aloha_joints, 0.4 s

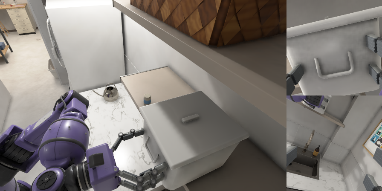R joints 47 76 72 134 -70 92 17, 298 -270 20, 83 55 -8, 55 -78 28, 128. L joints 146 63 -95 95 -144 104 84, 678 245 85, 72 69 0, 69 -72 0, 118. Torso joints 493. Camera 733 18 476, -26 72 -65, 94 35 1
[2.541, 1.100, -1.652, 1.652, -2.519, 1.817, 1.471, 0.92, 0.820, 1.328, 1.255, 2.340, -1.219, 1.606, 0.292, 1.00, 0.493]

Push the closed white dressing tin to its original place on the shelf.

[2.510, 1.115, -1.659, 1.585, -2.550, 1.732, 1.447, 0.92, 0.819, 1.329, 1.253, 2.340, -1.220, 1.604, 0.292, 1.00, 0.493]
